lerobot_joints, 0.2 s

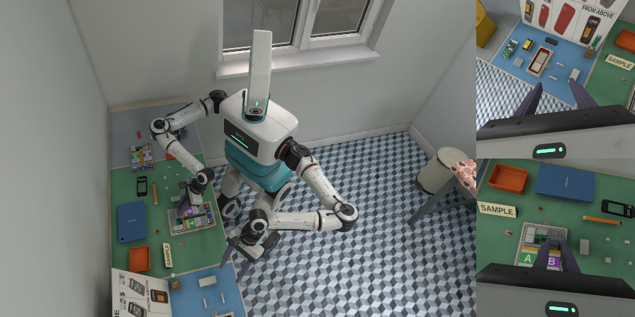R joints 88 13 -102 106 -121 96 125, 466 -61 870, 44 -25 -86, -50 -87 0, 25. L joints 105 70 -101 115 -107 71 53, 528 336 983, 50 3 -87, 7 -100 0, 70. Torso joints 346. Base. Camera 824 588 2122, -48 -42 -77, -70 71 5
{"right_j1.pos": 87.6, "right_j2.pos": 12.8, "right_j3.pos": -102.0, "right_j4.pos": 106.4, "right_j5.pos": -120.7, "right_j6.pos": 96.2, "right_j7.pos": 125.4, "right_grip.pos": 20, "left_j1.pos": 105.2, "left_j2.pos": 69.7, "left_j3.pos": -101.0, "left_j4.pos": 115.0, "left_j5.pos": -107.3, "left_j6.pos": 71.3, "left_j7.pos": 52.7, "left_grip.pos": 55, "t1.pos": 346.4, "forward.pos": 0.0, "left.pos": 0.0, "turn_left.pos": 0.0}

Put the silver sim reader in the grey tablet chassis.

{"right_j1.pos": 87.5, "right_j2.pos": 12.9, "right_j3.pos": -102.2, "right_j4.pos": 106.0, "right_j5.pos": -120.9, "right_j6.pos": 95.8, "right_j7.pos": 125.1, "right_grip.pos": 17, "left_j1.pos": 105.2, "left_j2.pos": 69.7, "left_j3.pos": -101.0, "left_j4.pos": 115.0, "left_j5.pos": -107.3, "left_j6.pos": 71.3, "left_j7.pos": 52.7, "left_grip.pos": 55, "t1.pos": 346.4, "forward.pos": -0.1, "left.pos": 0.0, "turn_left.pos": 0.0}
